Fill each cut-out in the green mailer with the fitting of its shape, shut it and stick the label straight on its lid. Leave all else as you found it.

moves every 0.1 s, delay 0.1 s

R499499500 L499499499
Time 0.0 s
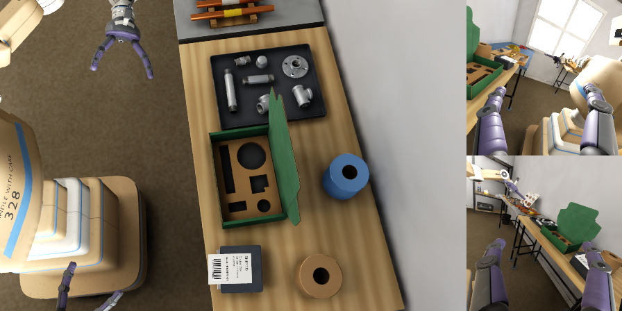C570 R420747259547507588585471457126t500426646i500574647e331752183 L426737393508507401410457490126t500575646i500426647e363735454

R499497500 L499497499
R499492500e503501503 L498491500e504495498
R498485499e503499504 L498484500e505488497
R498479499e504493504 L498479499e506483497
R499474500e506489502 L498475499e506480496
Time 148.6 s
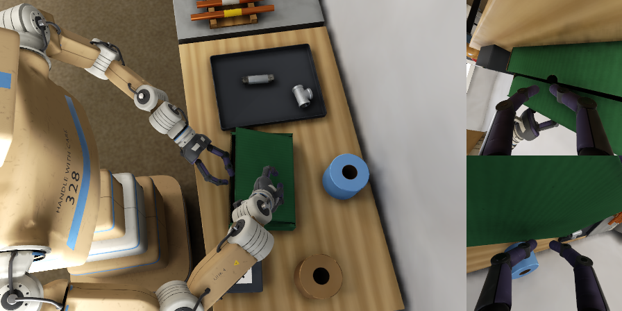C570 R527764325532576557461456581017t500482647i500516647e472713241 L496774331571540442550528582017t500517646i500484647e404751411

R480498494e499500491 L500499499
R487506498 Lt500501501
R492508500
R495506500 Lt500501500
R496505499
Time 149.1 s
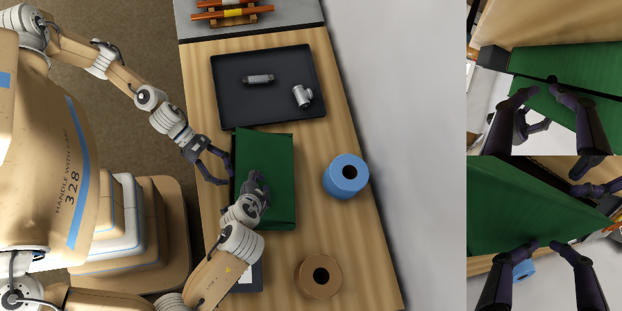C570 R521765323529577557460456580015t500484646i500516647e471715238 L496774331571540442550528582016t500517646i500484647e404751411

R496506500t500499500
R495506500 L499497499
R495506500
R495507500t500498501 L499497500
R495507500 L499497500
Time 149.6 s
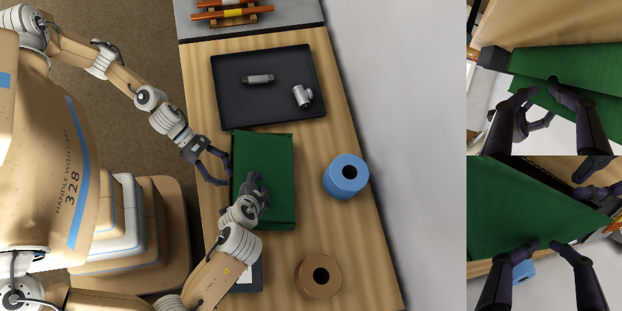C570 R520768323529577557459456580014t500485645i500516647e470717237 L496774331571540442550528582015t500516645i500484647e404751411

R496506500t500497501 L498497500
R496505500 L498497500
hold
Rt500496502
Lt500503502
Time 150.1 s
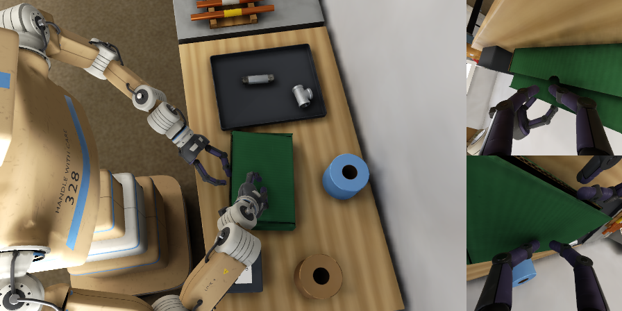C570 R519769323529577557459456580014t500485646i500516647e470717237 L495774331571540442550528582015t500515645i500484647e403751411

hold
Rt500496502 L499496500
L492489499501500501500t500504501
Rt500495502 L487480498502499505500
Rt500496501 L498474495503497513500
L512470493505495520500t500499500e561477488
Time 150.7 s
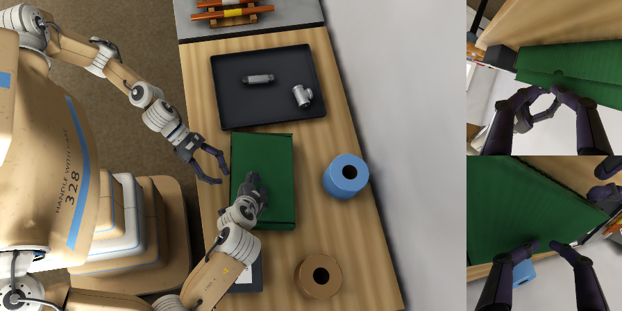C570 R519769323529577557459456580016t500483647i500516647e470717237 L492768330568548444546531583018t500519647i500484647e407750411

L527476495507493523500t500498499e580464477
L539489499508493523500e576456465
L533501499506495520500
L514511498503497512500t500499500
R497494496 L500515499502499505500
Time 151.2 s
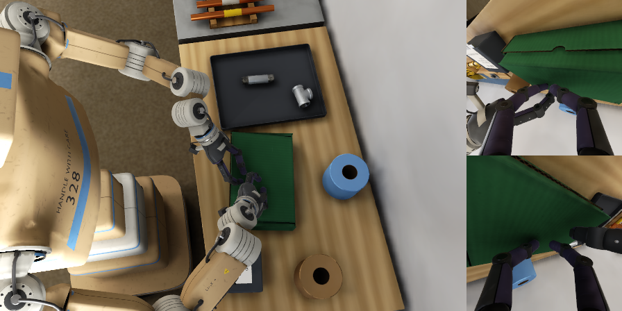C570 R519769323529577557459455580015t500484646i500516647e470717237 L506766329552573457526535590016t500517646i500484647e436734398

R497482490 L497513501
R499474486t500499500 L497510501
R500474486t500502499 L497511500
R499480490t500503499 L497511500
R499489496 L496511500t500502501
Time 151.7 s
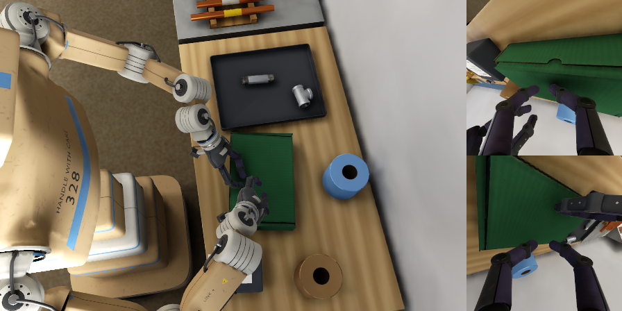C570 R519759317529577557460456580017t500482646i500516647e471713232 L505772329551575457525534591015t500516646i500484647e434736399

R499496500 L497508500
hold
Lt500502500
hold
hold
R491499491501502500500t500492500i500508500 L499491502499500502500
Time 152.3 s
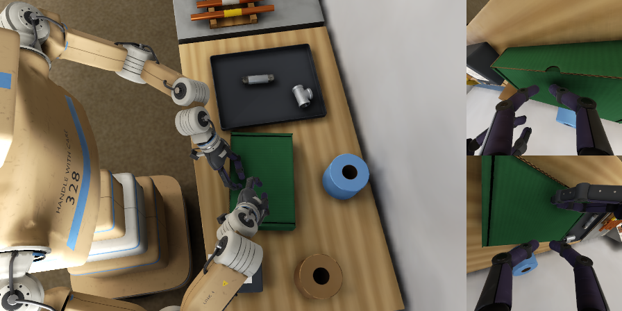C570 R519759317528577557460456580016t500483646i500516647e471712232 L505774329551574457525534590015t500516646i500484647e433737399

R483500479503505501500 L501483504498500504500
R475501465510513503500 L507479507498501506500
R469503456517521505500 L512479511498502507500t500499500
R464504450523526507500 L517479516497502508500
R462503451526527508500 L519481520497501509500
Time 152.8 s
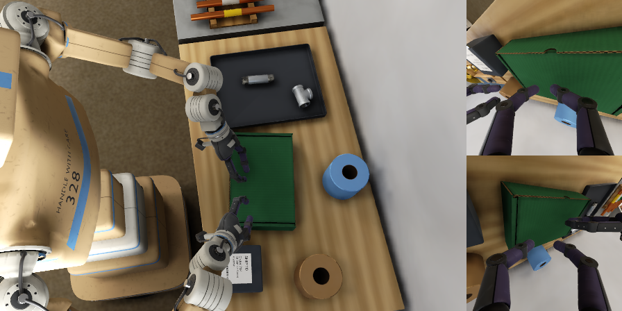C570 R506760298541566563486436575031t500475646i500524647e452723206 L510765334542578453523541588016t500517646i500484647e441728398

R463503452527526509500 L520484522497501509500e524461503
R463503451529524509500 L522485523497501509500e523457502
R465505453530521509500e437469459 L522486523498501508500
R467508453530520509500e453466472 L520488521498502508500
R476510463524515506500e471480487 L510495510498503508500e517448477
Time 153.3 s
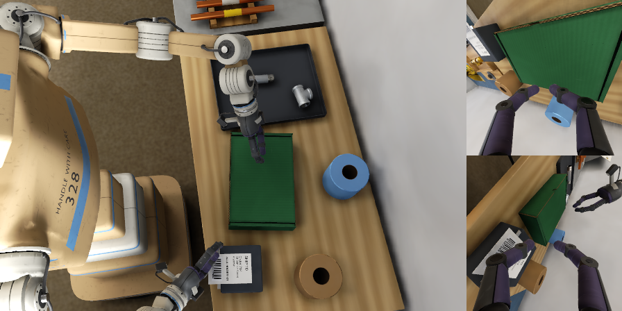C570 R487762273560540569526408531032t500475646i500524647e417712180 L522758344527581448518549585016t500516646i500484647e453705397

R485512476516510503500 L505498507498501505500e513455472
R490514484511507502500 L513492515499497500500e507463472
R490514486510505502500 L517488515499496498500e503477481
R490514487510505502500 L509492512500499501500e501489492
R492516490507504501500 L501497511500502506500
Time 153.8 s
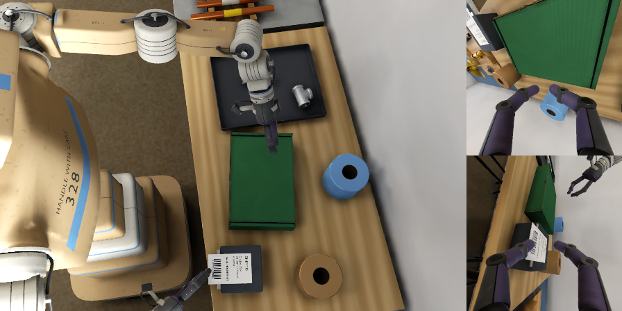C570 R481770262567527569534406505032t500475646i500524647e409713180 L529755349526580447516551585016t500516646i500484647e456689386

R494518493503502501500 L501497512499502506500
R496513496 L500497509499502504500
R498505500501500500500 L498499505
R499500501
hold
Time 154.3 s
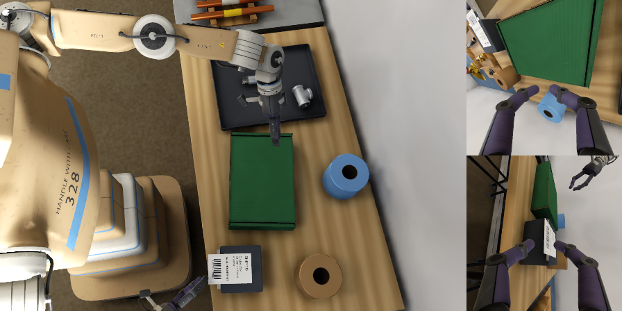C570 R480776260568525569534406500032t500475646i500524647e407717182 L530754353520581445514553584016t500516646i500484647e456689385

hold
hold
hold
L496499503
hold
hold
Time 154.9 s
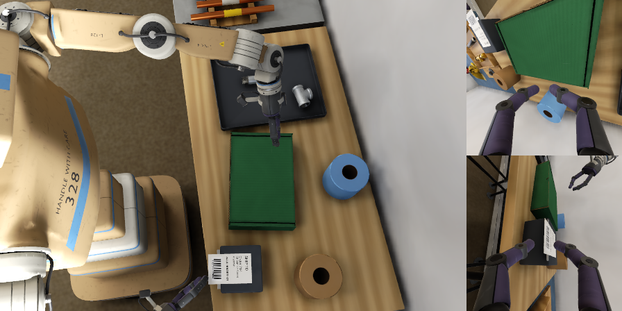C570 R480775260568525569534406500032t500475646i500524647e407717181 L530754353520581445514553584016t500516646i500484647e456689386

hold
R505500507t500505500i500495500
R511501514
R512501517t500505500i500495500 L497499501
R510501515499499500500t500505500i500495500
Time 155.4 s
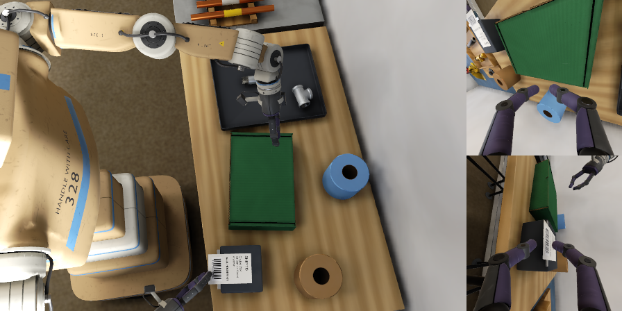C570 R484776265568525569534406500023t500480646i500520647e407722184 L530754353520581445514553584016t500516646i500484647e456689386

R506500509t500505500i500495500
Rt500505500i500495500
Rt500505500i500495500
Rt500505500i500495500
Rt500505500i500495500
